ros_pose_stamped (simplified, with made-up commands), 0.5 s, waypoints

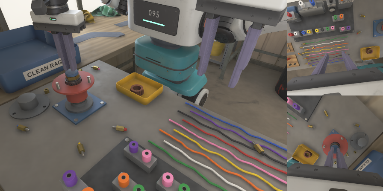R 471 -83 1019, 0 0 -100, 50 -87 0, 12. L 379 339 1119, 0 0 -100, 0 -100 0, 56. Base. Camera 740 432 1326, -62 -49 -62, -63 77 2
right_pose: {position: {x: 0.4711, y: -0.0826, z: 1.0194}, orientation: {x: 0.966, y: 0.258, z: -0.001, w: 0.001}}
right_gripper: {position: 0.0122}
left_pose: {position: {x: 0.3794, y: 0.3395, z: 1.1185}, orientation: {x: 1.000, y: 0.002, z: 0.000, w: 0.001}}
left_gripper: {position: 0.0560}
base: {forward: 0.0000, left: 0.0000, turn_left: 0.000}

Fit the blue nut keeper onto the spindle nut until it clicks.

right_pose: {position: {x: 0.4713, y: -0.0826, z: 1.0009}, orientation: {x: 0.966, y: 0.258, z: 0.000, w: 0.002}}
left_pose: {position: {x: 0.3793, y: 0.3392, z: 1.1185}, orientation: {x: 1.000, y: 0.001, z: 0.001, w: 0.001}}
base: {forward: -0.0002, left: 0.0000, turn_left: 0.000}
